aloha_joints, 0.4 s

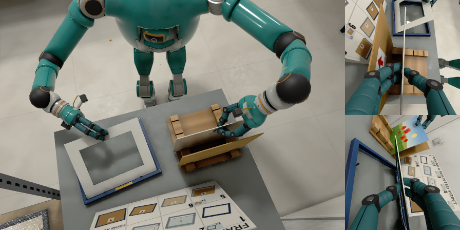R joints 41 50 10 109 98 -58 -19, 567 -206 105, 51 82 -25, 41 3 91, 0, tips 0 -7 144, 12 6 147, -12 6 146. L joints 102 65 -38 77 -73 96 -124, 597 184 195, 5 -53 -85, -97 -23 9, 0, tips 0 9 146, 12 -7 147, -12 -7 147. Torso joints 368. Camera 852 1 858, -42 4 -91, 6 100 2
[1.775, 1.127, -0.668, 1.345, -1.270, 1.673, -2.165, 0.00, 0.000, 0.009, 0.146, 0.012, -0.007, 0.147, -0.012, -0.007, 0.147, 0.707, 0.871, 0.175, 1.897, 1.710, -1.020, -0.337, 0.00, 0.000, -0.007, 0.144, 0.012, 0.006, 0.147, -0.012, 0.006, 0.146, 0.368]

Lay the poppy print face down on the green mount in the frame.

[1.775, 1.127, -0.669, 1.345, -1.270, 1.673, -2.165, 0.00, 0.000, -0.014, 0.132, 0.012, 0.009, 0.138, -0.012, 0.009, 0.138, 0.706, 0.936, 0.125, 1.907, 1.668, -1.087, -0.380, 0.00, 0.000, 0.013, 0.133, 0.012, -0.013, 0.137, -0.012, -0.010, 0.138, 0.368]
